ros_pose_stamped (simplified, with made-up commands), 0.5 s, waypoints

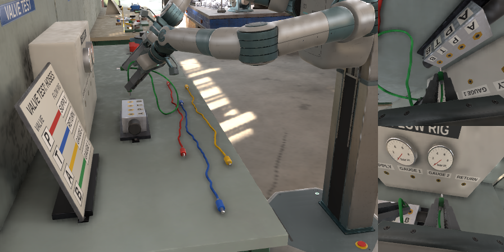R 816 -105 174, 71 0 -70, 0 -100 0, 15. L 804 13 129, 54 -45 -71, 64 77 0, 15. Base. Camera 805 1400 526, -14 -92 -38, -99 16 -2
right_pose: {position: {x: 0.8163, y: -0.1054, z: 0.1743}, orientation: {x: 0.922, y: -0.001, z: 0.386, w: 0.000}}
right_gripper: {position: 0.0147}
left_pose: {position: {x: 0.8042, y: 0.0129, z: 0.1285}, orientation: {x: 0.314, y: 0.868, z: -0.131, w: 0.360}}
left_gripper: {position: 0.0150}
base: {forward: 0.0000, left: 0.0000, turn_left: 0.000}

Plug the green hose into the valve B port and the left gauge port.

right_pose: {position: {x: 0.8146, y: -0.1062, z: 0.1750}, orientation: {x: 0.922, y: -0.002, z: 0.386, w: 0.001}}
right_gripper: {position: 0.0000}
left_pose: {position: {x: 0.8033, y: 0.0127, z: 0.1294}, orientation: {x: 0.314, y: 0.868, z: -0.131, w: 0.360}}
left_gripper: {position: 0.0003}
base: {forward: -0.0001, left: -0.0002, turn_left: 0.000}
